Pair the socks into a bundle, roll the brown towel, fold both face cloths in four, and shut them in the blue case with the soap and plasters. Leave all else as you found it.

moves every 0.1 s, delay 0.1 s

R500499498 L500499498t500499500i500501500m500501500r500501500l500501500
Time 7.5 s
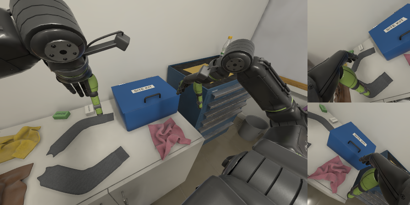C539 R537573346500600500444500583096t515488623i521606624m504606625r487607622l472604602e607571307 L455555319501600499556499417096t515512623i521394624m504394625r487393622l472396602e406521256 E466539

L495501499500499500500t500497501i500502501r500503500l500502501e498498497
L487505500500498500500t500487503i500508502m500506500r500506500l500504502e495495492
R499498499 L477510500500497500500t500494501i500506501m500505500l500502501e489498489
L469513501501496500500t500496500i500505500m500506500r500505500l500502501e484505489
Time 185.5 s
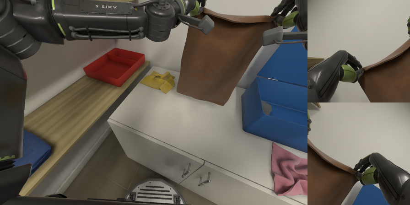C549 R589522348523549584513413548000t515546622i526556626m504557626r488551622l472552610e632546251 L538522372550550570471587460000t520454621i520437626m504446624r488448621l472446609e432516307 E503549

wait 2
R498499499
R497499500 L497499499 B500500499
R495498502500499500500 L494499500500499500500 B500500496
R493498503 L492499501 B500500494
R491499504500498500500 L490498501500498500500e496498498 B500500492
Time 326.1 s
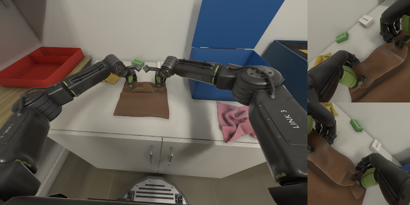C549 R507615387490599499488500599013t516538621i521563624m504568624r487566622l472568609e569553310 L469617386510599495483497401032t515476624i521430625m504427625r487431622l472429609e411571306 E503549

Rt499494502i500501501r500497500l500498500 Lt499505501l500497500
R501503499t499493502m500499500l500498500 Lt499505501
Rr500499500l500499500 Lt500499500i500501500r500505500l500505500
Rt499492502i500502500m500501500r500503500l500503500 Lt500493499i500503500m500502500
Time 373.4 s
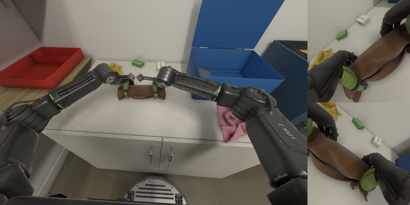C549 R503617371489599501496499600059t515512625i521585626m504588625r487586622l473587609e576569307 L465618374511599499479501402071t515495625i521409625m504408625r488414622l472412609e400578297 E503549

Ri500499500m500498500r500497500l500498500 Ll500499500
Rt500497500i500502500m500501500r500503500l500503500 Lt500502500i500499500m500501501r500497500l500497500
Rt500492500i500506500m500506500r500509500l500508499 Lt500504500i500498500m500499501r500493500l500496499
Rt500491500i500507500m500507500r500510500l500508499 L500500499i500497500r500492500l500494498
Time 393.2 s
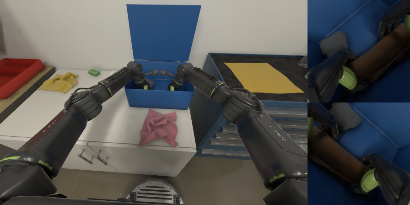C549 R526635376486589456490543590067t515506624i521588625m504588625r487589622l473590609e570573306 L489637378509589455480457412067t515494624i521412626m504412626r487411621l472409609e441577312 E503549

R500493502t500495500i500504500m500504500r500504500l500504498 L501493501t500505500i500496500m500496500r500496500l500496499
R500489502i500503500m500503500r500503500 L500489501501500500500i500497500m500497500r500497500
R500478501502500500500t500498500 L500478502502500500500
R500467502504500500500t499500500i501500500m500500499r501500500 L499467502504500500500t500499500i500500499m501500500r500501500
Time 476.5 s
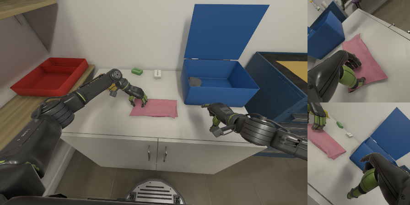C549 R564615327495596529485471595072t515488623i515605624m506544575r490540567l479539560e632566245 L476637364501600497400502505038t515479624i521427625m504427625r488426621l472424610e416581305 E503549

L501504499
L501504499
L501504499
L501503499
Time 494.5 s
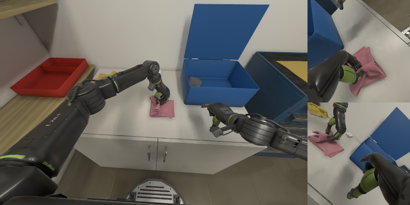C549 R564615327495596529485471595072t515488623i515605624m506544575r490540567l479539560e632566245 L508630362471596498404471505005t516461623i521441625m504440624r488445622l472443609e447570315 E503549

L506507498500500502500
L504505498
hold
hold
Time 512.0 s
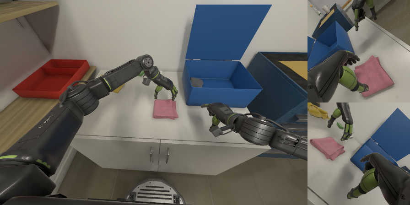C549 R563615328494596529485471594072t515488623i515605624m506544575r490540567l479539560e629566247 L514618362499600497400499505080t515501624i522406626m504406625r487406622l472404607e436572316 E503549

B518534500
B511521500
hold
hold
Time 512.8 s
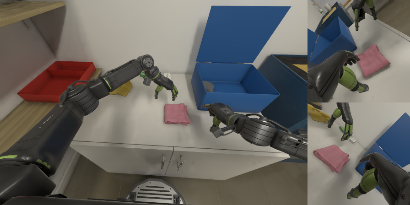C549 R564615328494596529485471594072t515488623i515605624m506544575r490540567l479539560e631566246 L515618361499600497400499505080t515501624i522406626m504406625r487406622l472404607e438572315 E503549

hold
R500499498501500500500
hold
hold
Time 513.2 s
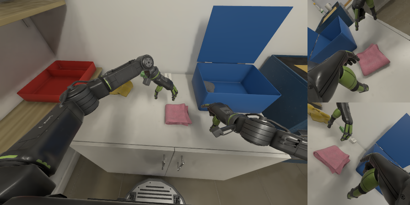C549 R564615327495596529485471594072t515488623i515605624m506544575r490540567l479539560e632566245 L515618361500600497400500505080t515501624i522406626m504406625r487406622l472404607e439572314 E503549

hold
hold
hold
hold
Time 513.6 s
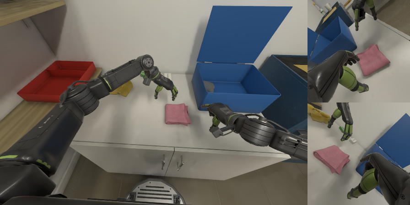C549 R564615327495596529485470594072t515488623i515605624m506544575r490540567l479539560e632566245 L515618361500600497400500505080t515501624i522406626m504406625r487406622l472404607e439572314 E503549

hold
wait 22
L495498499500497500500t500498500i499501500
L490497499500494499500t500493501i499503501m500502500r500502500l500502501
L484497499500490499500t500498500i500501500m500501500
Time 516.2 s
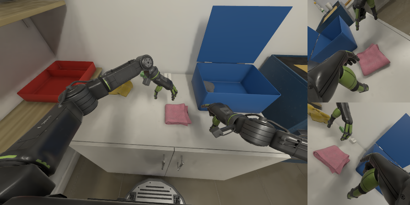C549 R564615327495596529485470594072t515488623i515605624m506544575r490540567l479539560e632566245 L514618361500600497400500502079t515500625i521406626m504406625r487406622l472404607e438572314 E503549

L481496499500487499500t500494500i500503500m500502500r500503500l500503501
L479496499500486499500t500500499m500503500
L478496499501485498500t500499500i500499500m500502500r500503500l500502501
L477496499501485498500t500494500i500503500m500504500
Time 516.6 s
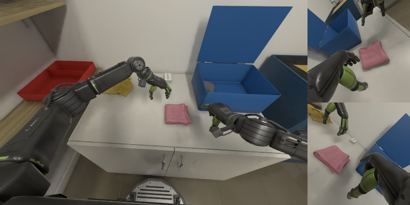C549 R564615327495596529485470594072t515488623i515605624m506544575r490540567l479539560e632566245 L506616361502600497401501483071t515495624i521409626m504409625r487409622l472408608e427572312 E503549

L477497499500485499500t500498500m500504500r500504500l500503501
L477497500500484499500
L477498500500484499500t500499500i500499500m500501500r500503500l500503501e475496490
L476498499501485499500t500493500i500502500m500501500r500502500l500502500
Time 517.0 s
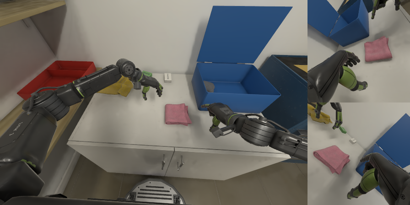C549 R564615328495596529485470594072t515488623i515605624m506544575r490540567l479539560e632566245 L497615361504600499408503461066t515493624i521412626m504413625r487413622l472411609e415573308 E503549

L476498499501485499500t500497500i500503500m500504500r500503500l500503500
L476499500500485498500
L476499500500485499500t500500499i500503500m500504500r500503500l500502500
L476499500501484499500t500499500i500504500l500502500
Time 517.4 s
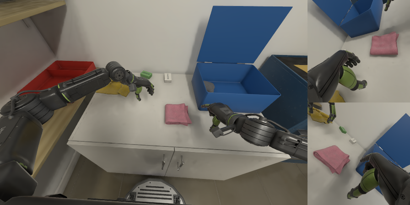C549 R564615328495596529485470594072t515488623i515605624m506544575r490540567l479539560e632566245 L487615362506600500419505441059t515489624i521414626m504416626r487416622l472414609e405571303 E503549

L476500501501484499500t500498500m500503500r500503500l500503500
L476501501501485499500i500504500
L476501501501485500500t500495500i500501500r500503500l500503500
L476502501501484500500t500497500i500503500m500503500
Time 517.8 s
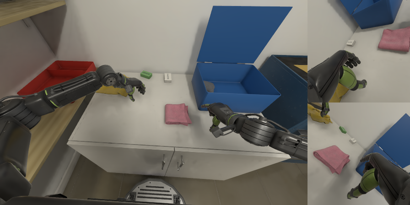C549 R564615328495596529485470594072t515488623i515605624m506544575r490540567l479539560e632566245 L477616362507600503435507424053t515487624i521419626m504419626r488419622l472417609e398572298 E503549

L475502501501484499500t500496500m500502500r500504500l500503500e487498489
L475503501501485499500t500499500i500504500m500503500
L475503501501485500500t500496500r500503500l500503500
L476504501501485500500t500498500i500504500m500503500r500502500
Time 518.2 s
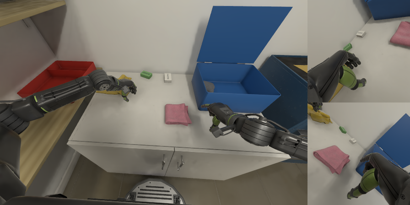C549 R564615328495596529485470594072t515488623i515605624m506544575r490540567l479539560e632566245 L466617363507600506455509411046t515483624i521422626m504422626r488423622l472421609e392571293 E503549

L476504501501485500500t500495499i500503499r500503500l500502500
L478504501501486500500t500499500i500503500m500503500r500502500
L480503501500488500500t500496500i500503500r500502500l500502500
L485502501500491500500t500501500i501500500m500501499
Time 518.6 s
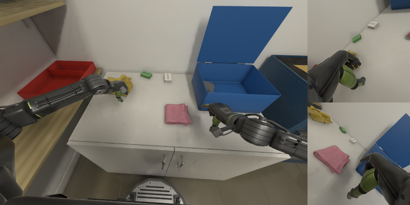C549 R564615328495596529485470594072t515488623i515605624m506544575r490540567l479539560e632566245 L456619364505599509475510404039t515480624i521426625m504425626r488426622l472423609e388573289 E503549

L490502501501493500500t500501500i500501500m500501500
L495501500t500501500
L498499499500499500500
hold
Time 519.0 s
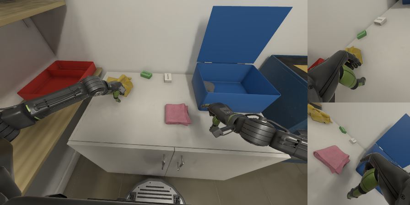C549 R564615328495596529485470594072t515488623i515605624m506544575r490540567l479539560e632566245 L453620365505599510483510402038t515480624i521427626m504426625r488426622l472424609e387573287 E503549

hold
Li500499500
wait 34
L499500505501500499500
L498500512503501499500
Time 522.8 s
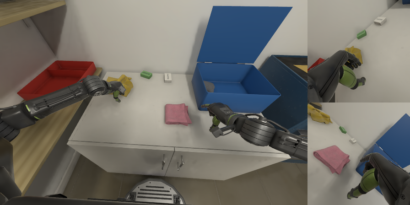C549 R564615328495596529485470594072t515488623i515605624m506544575r490540567l479539560e632566245 L453620365505599510483510402038t515480624i521426626m504427625r488426622l472424609e387573287 E503549

L498501519504501499500
L497503523505501498500
L497506525505502498500
L497507526506502498500e508503507
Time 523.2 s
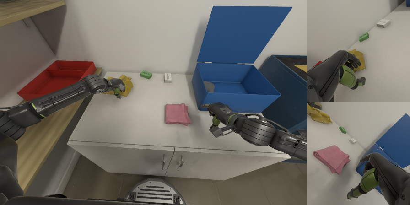C549 R564615328495596529485470594072t515488623i515605624m506544575r490540567l479539560e632566245 L452622374507599515482516403038t515480624i521426626m504427625r488426622l472424609e389575289 E503549

L498509525506501498500
L497510524506501498500
L497512522505501498500
L497513521505500499500
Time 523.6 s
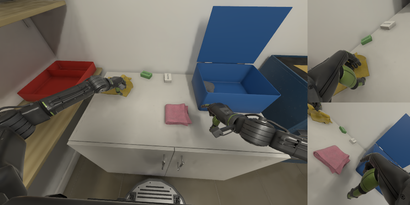C549 R564615328495596529485470594072t515488623i515605624m506544575r490540567l479539560e632566245 L451626386510597523480524405038t515480624i521426626m504427625r488426622l472424609e393577292 E503549

L498514520505500499500
L499515518505500500500
L499517515504500500500
L499516512504500500500
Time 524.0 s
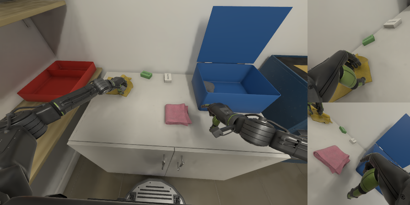C549 R564615328495596529485470594072t515488623i515605624m506544575r490540567l479539560e632566245 L450633394511595529480531407038t515480624i521426626m504427625r488426622l472424609e398581294 E503549

L499513508
L499510505502500500500
hold
hold
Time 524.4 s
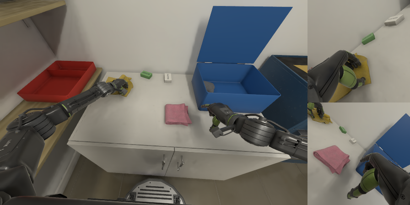C549 R564615328495596529485470594072t515488623i515605624m506544575r490540567l479539560e632566245 L450639398511594532480534408038t515480624i521426626m504427625r488426622l472424609e403585296 E503549

hold
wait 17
L500500499
L500502499
L500503499
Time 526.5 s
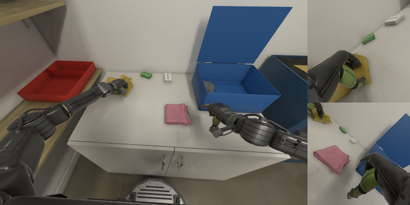C549 R564615328495596529485470594072t515488623i515605624m506544575r490540567l479539560e632566245 L450639398511594532480534408038t515480624i521426626m504427625r488426622l472424609e403585296 E503549

L499503499
L499503499
L500503499
L500503499
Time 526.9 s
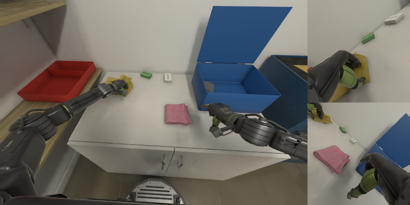C549 R564615328495596529485470594072t515488623i515605624m506544575r490540567l479539560e632566245 L450640398511594532480534408038t515479624i521426626m504427625r488426622l472424609e403586296 E503549

hold
Lt500502501
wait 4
Lt500503501
hold
Lt500503500
L500503498
L503502496t500504500
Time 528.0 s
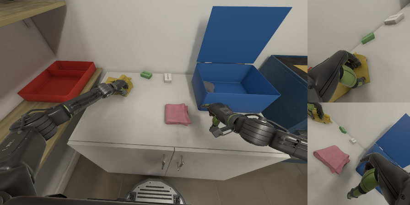C549 R564615328495596529485470594072t515488623i515605624m506544575r490540567l479539560e632566246 L450640399511594532480534408037t515479625i521426626m504427625r488426622l472424609e404586296 E503549

L507502493
L511501489
L514501486
L516501485t502505501
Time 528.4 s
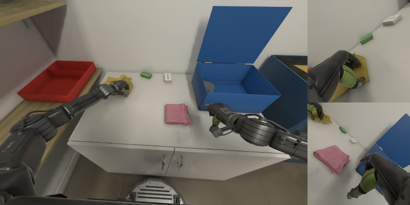C549 R564615328495596529485470594072t515488623i515605624m506544575r490540567l479539560e632566245 L453640396511594532480534408037t514478624i521426626m504427625r488426622l472424609e403587295 E503549

L517501485
L517502485
L517502484
L518502484500499499500
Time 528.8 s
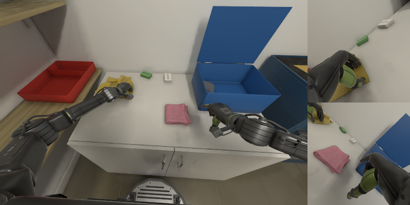C549 R564615328495596529485470594072t515488623i515605624m506544575r490540567l479539560e632566245 L459640390511594532480534408038t514479625i521426626m504427625r488426622l472424609e403591293 E503549

L518501484t502505500
L517501484
L517502484t502505500
L517502484t502504500
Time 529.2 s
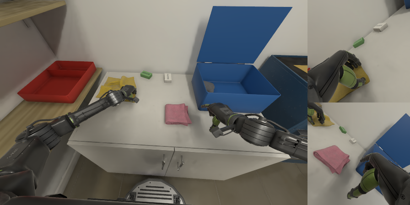C549 R564615328495596529485470594072t515488623i515605624m506544575r490540567l479539560e632566246 L467640384511594532481534408039t515480624i521426626m504427625r488426622l472424609e404595291 E503549

L518501484
L518501484t502504501
L517501484t502503501
L517501484
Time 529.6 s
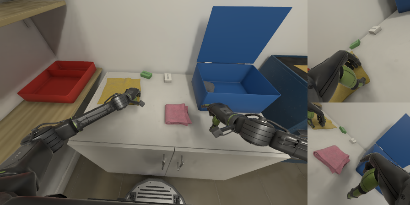C549 R564615328495596529485470594072t515488623i515605624m506544575r490540567l479539560e632566246 L474640378511594532481534408039t515481624i521426626m504427625r488426622l472424609e406598290 E503549

L517501484
L517501484
L517501484t501503501
L518501484
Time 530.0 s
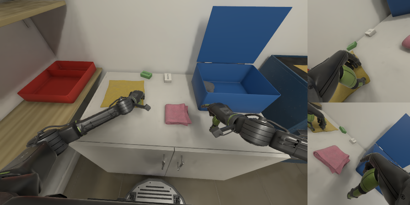C549 R564615328495596529485470594072t515488623i515605624m506544575r490540567l479539560e632566246 L482640372511594532481534408039t516480624i521426626m504427625r488426622l472424609e409601289 E503549

L518501484t500503500
L517501484
L517502484
L517501484
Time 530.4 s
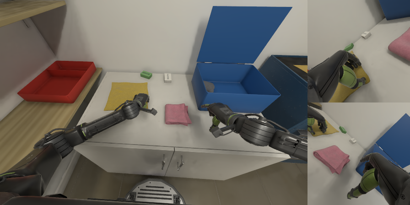C549 R564615328495596529485470594072t515488623i515605624m506544575r490540567l479539560e632566246 L489640366511594532481534408039t515480624i521426626m504427625r488426622l472424609e413605288 E503549

L517501484
L514501486
L512501488
L509501490
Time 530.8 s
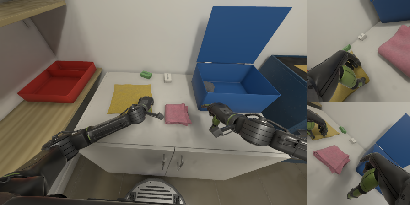C549 R564615328495596529485470594072t515488623i515605624m506544575r490540567l479539560e632566246 L496640360511594532481534408038t515480624i521426626m504427625r488426622l472424609e417608287 E503549

L506501493
L503501496
hold
hold
